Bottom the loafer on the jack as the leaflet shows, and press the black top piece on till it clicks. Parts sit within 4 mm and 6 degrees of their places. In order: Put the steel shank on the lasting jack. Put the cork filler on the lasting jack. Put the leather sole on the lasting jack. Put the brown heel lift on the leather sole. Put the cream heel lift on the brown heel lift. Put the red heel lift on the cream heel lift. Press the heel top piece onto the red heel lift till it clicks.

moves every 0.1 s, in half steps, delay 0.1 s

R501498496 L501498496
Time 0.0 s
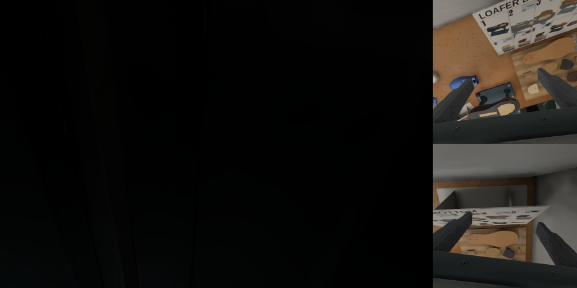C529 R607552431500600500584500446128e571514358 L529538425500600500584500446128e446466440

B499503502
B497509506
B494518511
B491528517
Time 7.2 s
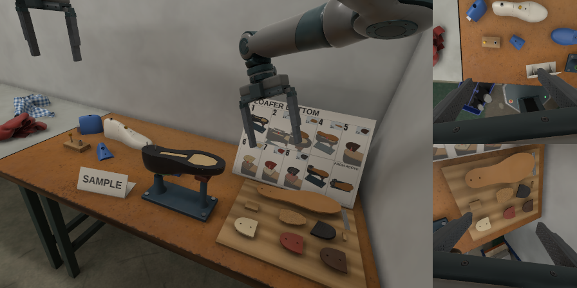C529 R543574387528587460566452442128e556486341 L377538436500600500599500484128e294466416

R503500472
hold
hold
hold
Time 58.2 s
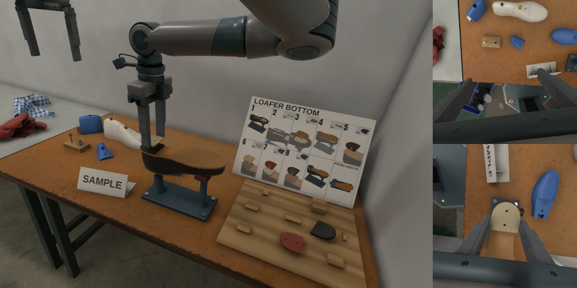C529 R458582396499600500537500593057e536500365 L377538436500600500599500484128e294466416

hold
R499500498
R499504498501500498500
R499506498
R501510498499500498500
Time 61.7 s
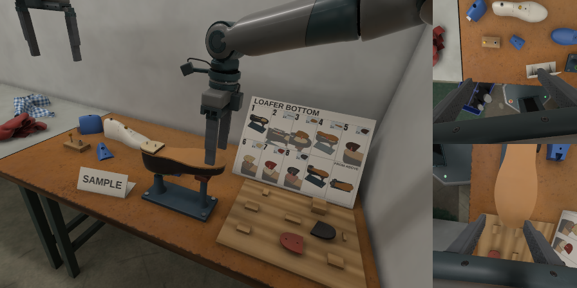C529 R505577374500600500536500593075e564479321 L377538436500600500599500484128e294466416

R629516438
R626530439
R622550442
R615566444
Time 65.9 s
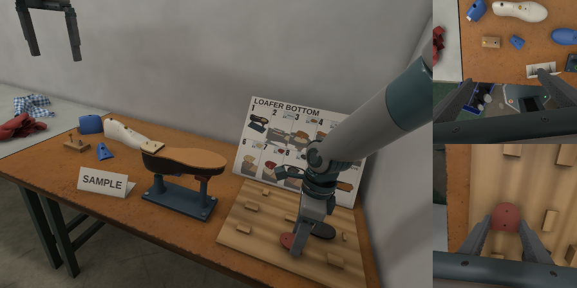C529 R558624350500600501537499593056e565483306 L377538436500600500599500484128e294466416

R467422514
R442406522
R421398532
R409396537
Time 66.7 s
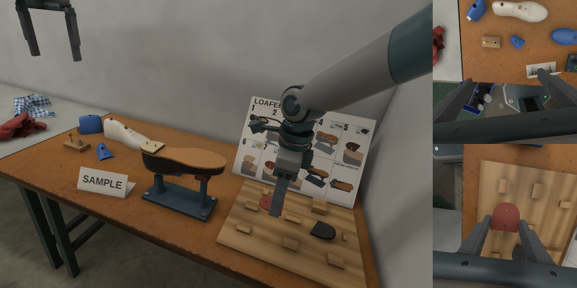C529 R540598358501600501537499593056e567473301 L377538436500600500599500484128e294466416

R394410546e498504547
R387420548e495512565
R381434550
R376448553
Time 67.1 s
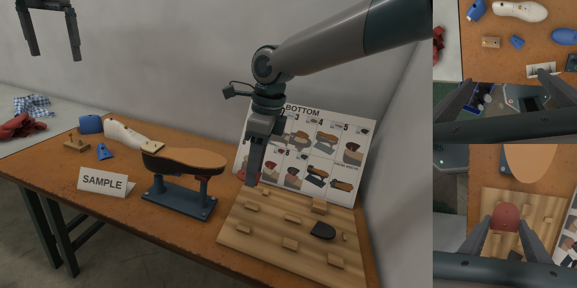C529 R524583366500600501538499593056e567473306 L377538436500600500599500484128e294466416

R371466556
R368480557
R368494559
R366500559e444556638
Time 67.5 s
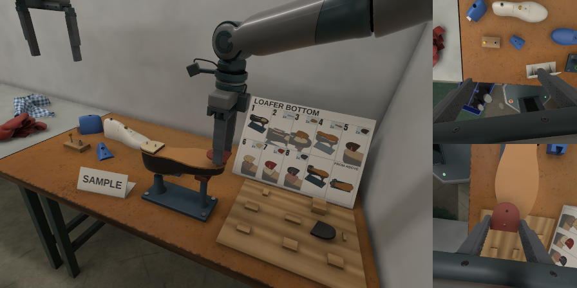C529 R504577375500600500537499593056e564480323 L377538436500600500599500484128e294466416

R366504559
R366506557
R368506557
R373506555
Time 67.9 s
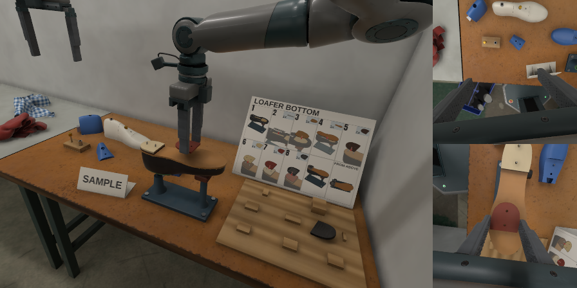C529 R482577385500600500537500593056e554489344 L377538436500600500599500484128e294466416

R385508550502498501500
R404512540
R430518529
R456520517
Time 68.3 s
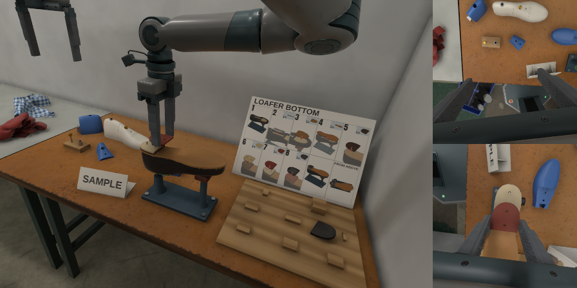C529 R464579394501600500537499593056e541497362 L377538436500600500599500484128e294466416

R477516508
hold
hold
hold
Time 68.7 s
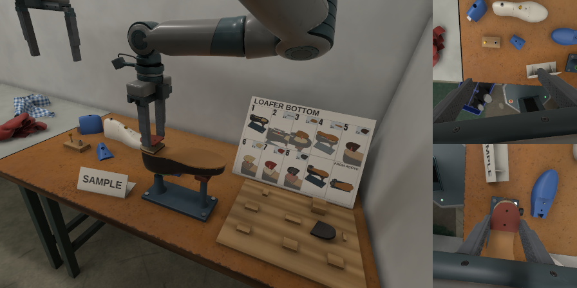C529 R458582396500600501537499593056e536500366 L377538436500600500599500484128e294466416

R501500498
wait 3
R503500497
hold
hold
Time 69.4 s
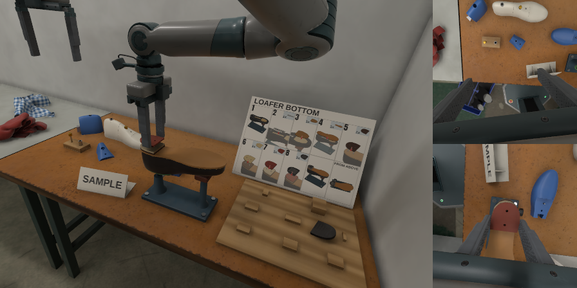C529 R458582396500600501537499593056e536500365 L377538436500600500599500484128e294466416

hold
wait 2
R499502498
R499504498500498500500
R499508498
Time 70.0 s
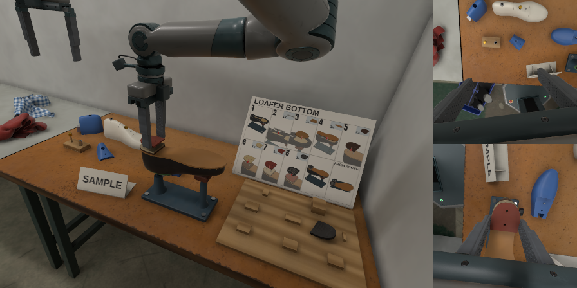C529 R458583396500600501537499593056e536500365 L377538436500600500599500484128e294466416

R501508498e496498505
R501510498
R501510498
R499510498
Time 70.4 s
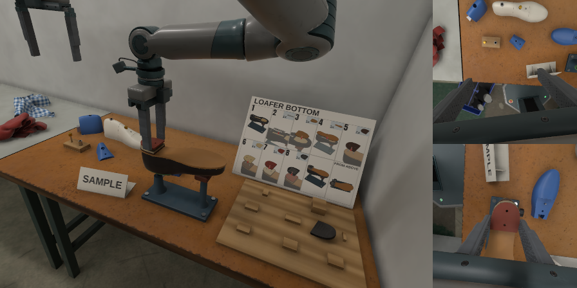C529 R458584396500600501536499593056e536500365 L377538436500600500599500484128e294466416

R499508498
hold
hold
hold
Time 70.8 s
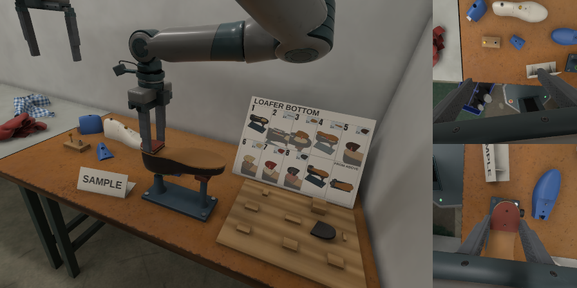C529 R458586396500600501536499593056e535501365 L377538436500600500599500484128e294466416

R501498498500500500510
R501498498500500500509
hold
hold
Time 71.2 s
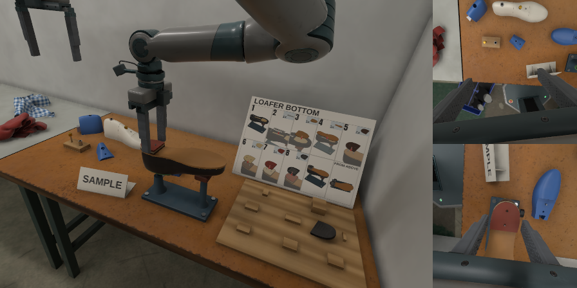C529 R458586396500600501536499593065e535501365 L377538436500600500599500484128e294466416

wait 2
R499476498
R505454495500498500510
R532440488498492499500
R568442477494484498500
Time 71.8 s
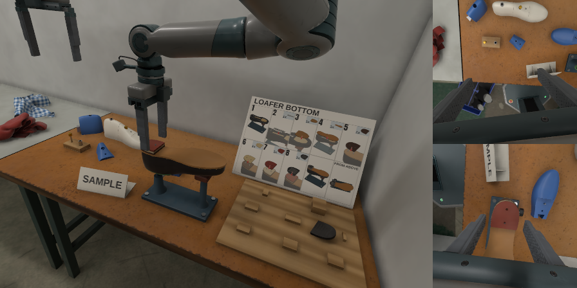C529 R459582396500600501535499594075e536500365 L377538436500600500599500484128e294466416

R602456468492474500500
R625472459490468499500
R636484456490462499500
R641490455490462497500
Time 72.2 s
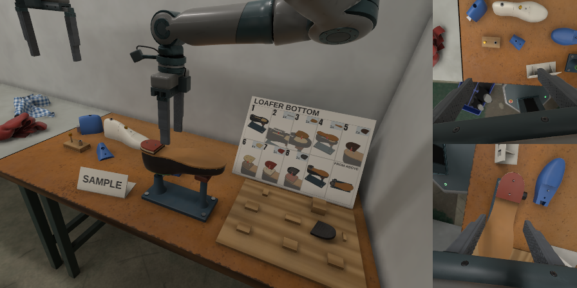C529 R474575391501600497522503598075e546491357 L377538436500600500599500484128e294466416

R640492457490460497500e563444407
R640496457491462495500e553446413
R640504457491460495500
R638514457491462495500
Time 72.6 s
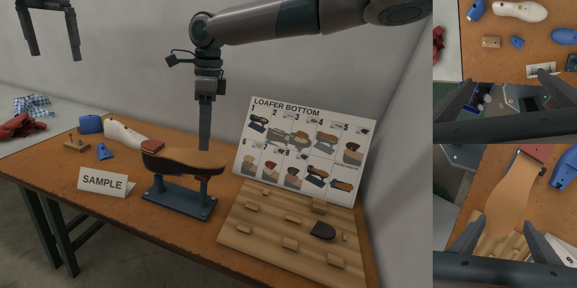C529 R497574385503600492500508600075e557482341 L377538436500600500599500484128e294466416

R638526459491462494500
R635536460491462494500
R633548460492460492500
R631554461492460492500
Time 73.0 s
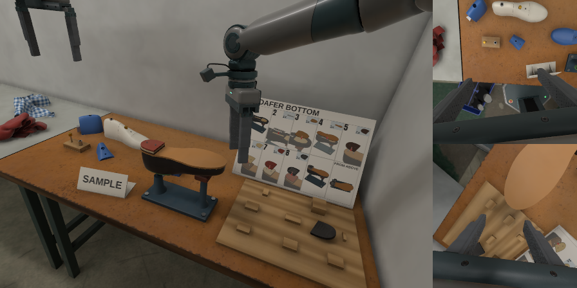C529 R520579378508599488479513597075e563477328 L377538436500600500599500484128e294466416

R626562462492460492500
R626566464494460492500
R624568463494460492500
R624568463494460490500e503504482
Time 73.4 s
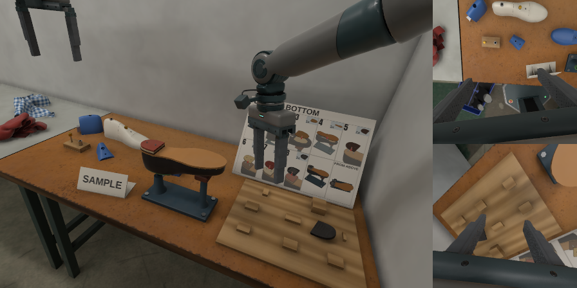C529 R540589372515598486459519589075e565477320 L377538436500600500599500484128e294466416

R623566465494462490500
R623566465497462489500
R621566467496464491500
R615566467498466491500
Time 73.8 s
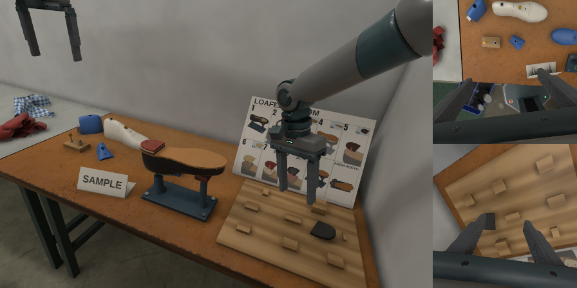C529 R561601367522597487442524578075e565477316 L377538436500600500599500484128e294466416

R599564473498474493500
R579560476500482494500
R554552484
R534540489
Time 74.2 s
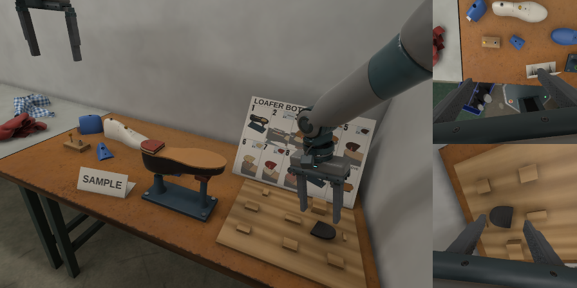C529 R577612363527596489432527568075e565481316 L377538436500600500599500484128e294466416

R516524494
hold
hold
hold
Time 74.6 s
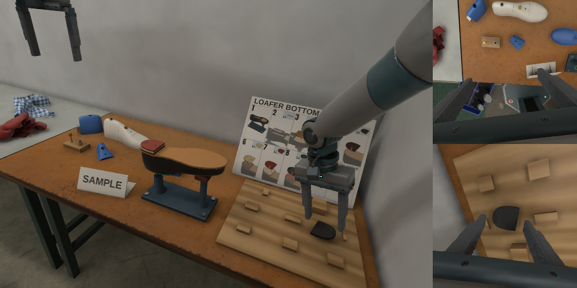C529 R580616362528596489432527568075e564484317 L377538436500600500599500484128e294466416

hold
hold
hold
R496496499
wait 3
R503512497499500502488
R507528496
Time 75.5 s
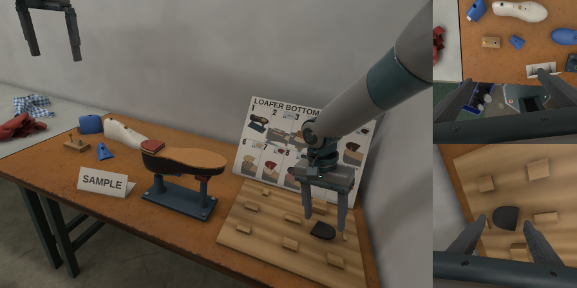C529 R580616362528595490432527568075e564484317 L377538436500600500599500484128e294466416

R510538494499498502500
R508534494
R505526495
R504514495500500500500
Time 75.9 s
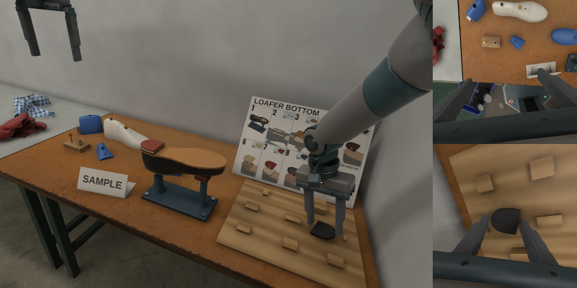C529 R581621361527596489431527567063e563487319 L377538436500600500599500484128e294466416

R501506498
hold
hold
R498498499500500500483
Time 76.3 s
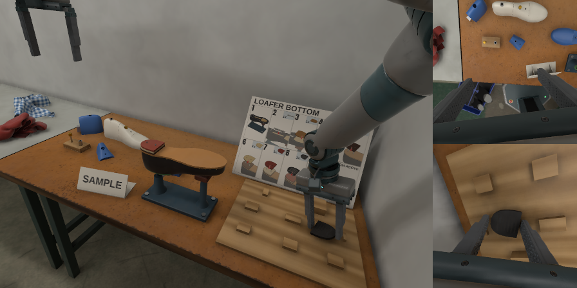C529 R582623361527596489431527567063e562488320 L377538436500600500599500484128e294466416

hold
hold
hold
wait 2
R492474500
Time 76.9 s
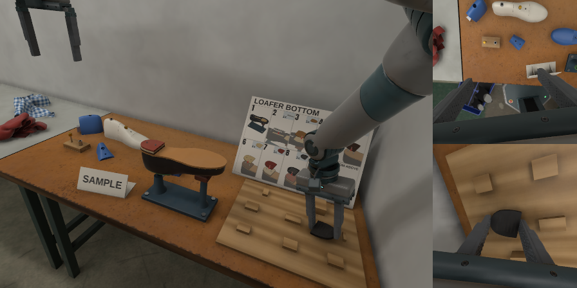C529 R582624361526596489431527567056e562488320 L377538436500600500599500484128e294466416

R480448505500506500500e510468494
R454422510502522501500
R427408517501540502500
R399408522502564507500
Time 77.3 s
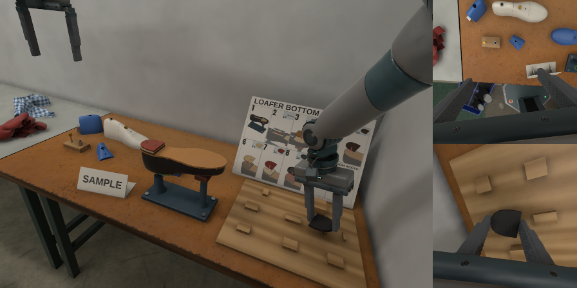C529 R578616362526596488435526571056e563484318 L377538436500600500599500484128e294466416

R381412526504580507500
R372418529506592508500
R368422528506596508500
R367422530507598506500
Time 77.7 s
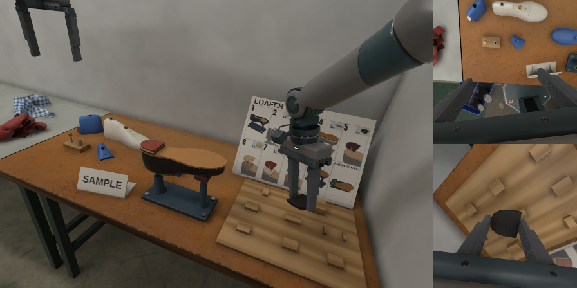C529 R560602367516597483470522593056e565479317 L377538436500600500599500484128e294466416

R365422532509600506500
R364422534509600505500e500486516
R366422534509598505500
R368424537510598503500
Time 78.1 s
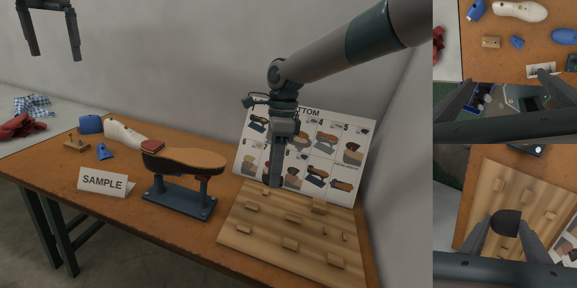C529 R539590372503598483524516596056e565477318 L377538436500600500599500484128e294466416

R366428536508598500500
R365436538509598498500
R361444539509598498500
R358458542509598496500e480522567
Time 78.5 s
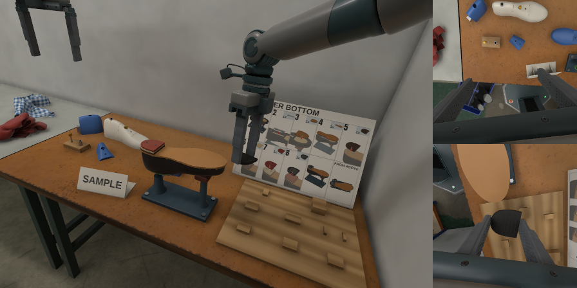C529 R518579379496599489570511571056e565476321 L377538436500600500599500484128e294466416

R357470540507600496500
R356482542508600494500
R354492541506600493500
R354500541505598491500
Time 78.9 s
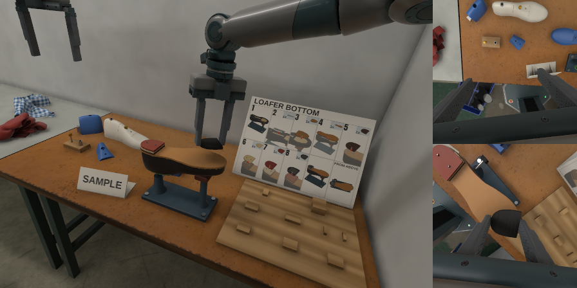C529 R495574386495600496597506524056e561481333 L377538436500600500599500484128e294466416

R356504542504594493500e419568623
R359508538504580493500
R363508537504560495500
R378514531502536499500
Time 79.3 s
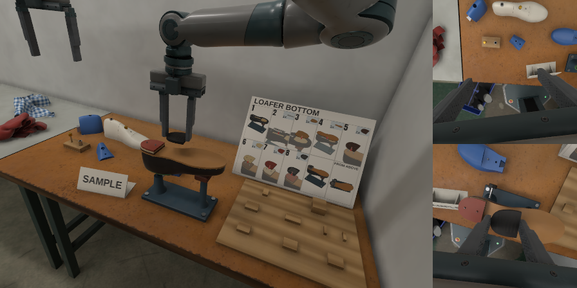C529 R472575393499600500597501475056e549492352 L377538436500600500599500484128e294466416

R398522526
R429530516500508500500
R459532507
R482524504
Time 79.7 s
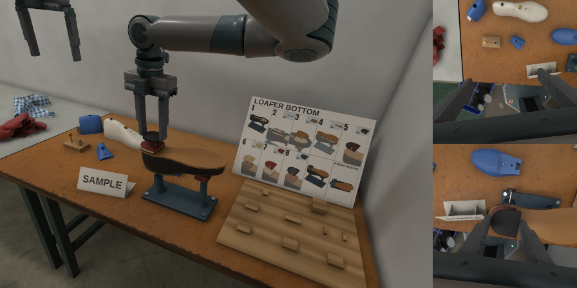C529 R456579397499600500593501463056e536500365 L377538436500600500599500484128e294466416

R494514498
hold
hold
hold
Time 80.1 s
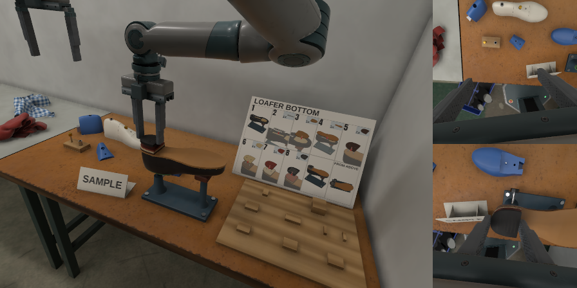C529 R455582397499600500593501463056e533503366 L377538436500600500599500484128e294466416

hold
hold
hold
R502498499
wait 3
R499500498
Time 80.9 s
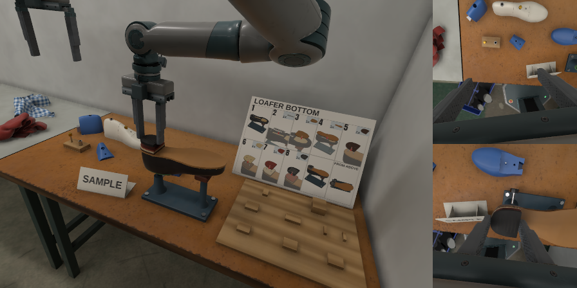C529 R455582397499600500593501463056e534503366 L377538436500600500599500484128e294466416

R499502498501500498500
R499504496
R501506496
R501506498502500499500
R501508498
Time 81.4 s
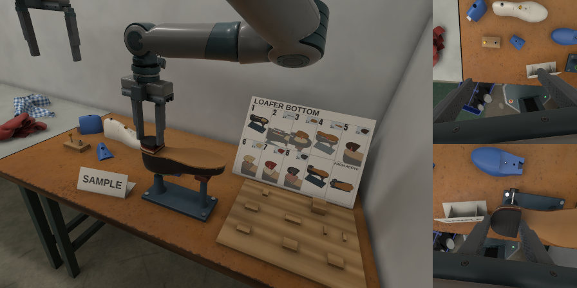C529 R455583397500600500593500463056e533503366 L377538436500600500599500484128e294466416

R501508498
hold
hold
hold
R499504498
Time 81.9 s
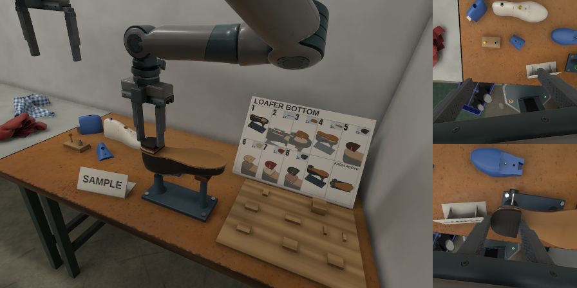C529 R455584397500600501593500463056e533504365 L377538436500600500599500484128e294466416

R499508498
R499512498
R499516498
R499518498
R499520498e495504503
R499520498
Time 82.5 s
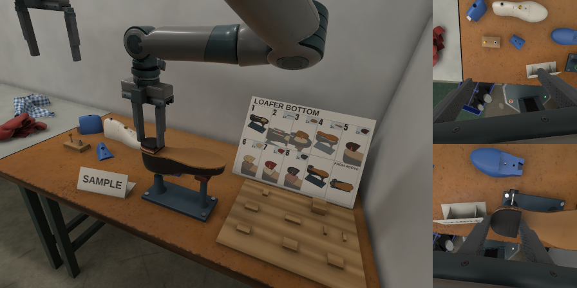C529 R455584397501600501593500463056e533504365 L377538435500600500599500484128e294466416

R499522498
hold
hold
hold
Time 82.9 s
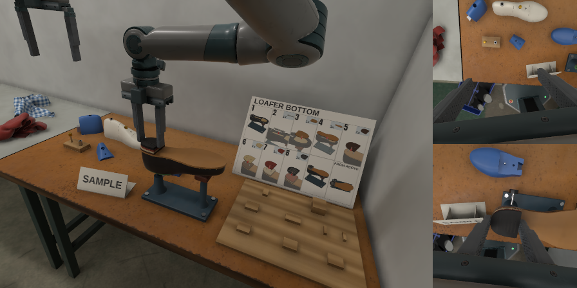C529 R455584397501600501593499463056e533504366 L377538435500600500599500484128e294466416

R499514498
R499508498
R499502498
R499496498499500502500
R499494498
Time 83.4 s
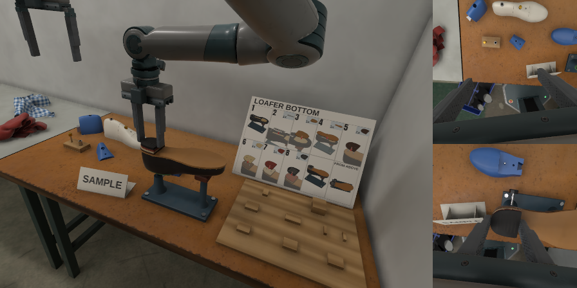C529 R455584397501600501593499463056e533504366 L377538436500600500599500484128e294466416

hold
R499492498
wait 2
R499496498
R499498498499500502512
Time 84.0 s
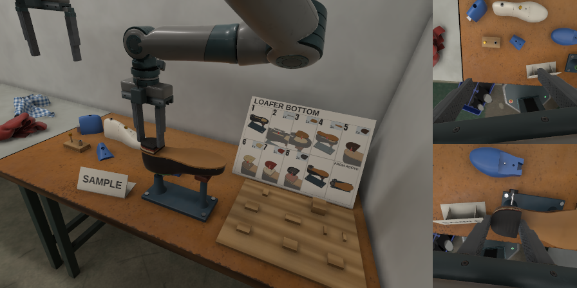C529 R455584397501600501593499463056e533504366 L377538436500600500599500484128e294466416

hold
hold
hold
hold
hold
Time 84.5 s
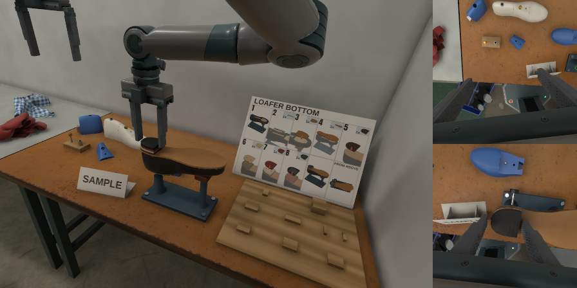C529 R455584397500600501593500463068e533504366 L377538436500600500599500484128e294466416

hold
R499482496500500500518
R501462496
R507434496
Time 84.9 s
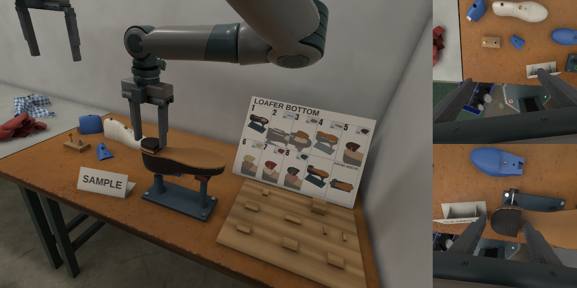C529 R455583397500600501593500463085e533504366 L377538436500600500599500484128e294466416

R515416492
R526410486
R531412484e535444493
R533428484
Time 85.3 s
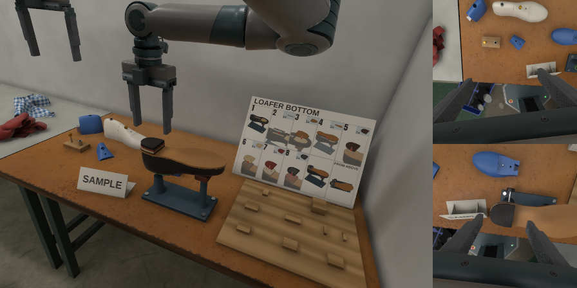C529 R458571396500600501593500463086e536498366 L377538436500600500599500484128e294466416

R526446486
R517468490
hold
hold
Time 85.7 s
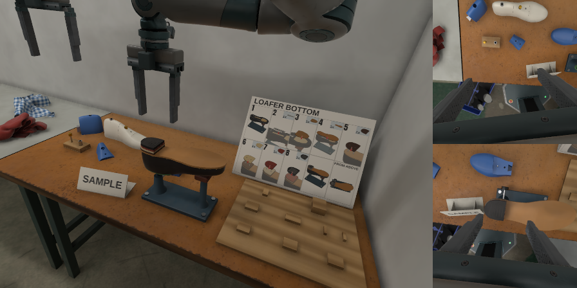C529 R462562394500600501593500463086e541491364 L377538436500600500599500484128e294466416

hold
hold
hold
hold
